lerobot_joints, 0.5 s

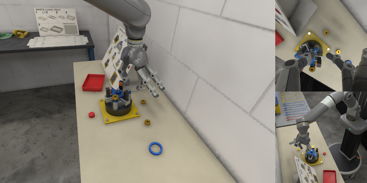R joints -13 38 -15 80 -11 74 48, 698 38 152, 1 -1 -100, 32 -95 1, 35, tips 0 -31 175, 30 125 156, 0 27 178, -30 125 156. Torso joints 755. Camera 337 -386 523, 54 59 -60, 77 -64 7
{"j1.pos": -13.3, "j2.pos": 38.4, "j3.pos": -14.8, "j4.pos": 79.6, "j5.pos": -10.9, "j6.pos": 73.7, "j7.pos": 48.3, "grip.pos": 23, "thumb_x.pos": 0.0, "thumb_y.pos": -31.1, "thumb_z.pos": 175.4, "index_x.pos": 30.3, "index_y.pos": 125.4, "index_z.pos": 156.3, "middle_x.pos": 0.0, "middle_y.pos": 26.8, "middle_z.pos": 177.9, "ring_x.pos": -30.3, "ring_y.pos": 125.3, "ring_z.pos": 156.5, "t1.pos": 754.8}

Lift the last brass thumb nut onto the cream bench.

{"j1.pos": -12.8, "j2.pos": 25.8, "j3.pos": -10.8, "j4.pos": 97.5, "j5.pos": -12.9, "j6.pos": 67.3, "j7.pos": 32.4, "grip.pos": 24, "thumb_x.pos": 0.0, "thumb_y.pos": -31.1, "thumb_z.pos": 176.4, "index_x.pos": 30.3, "index_y.pos": 124.9, "index_z.pos": 157.1, "middle_x.pos": 0.0, "middle_y.pos": 28.4, "middle_z.pos": 177.6, "ring_x.pos": -30.3, "ring_y.pos": 126.3, "ring_z.pos": 156.2, "t1.pos": 754.8}
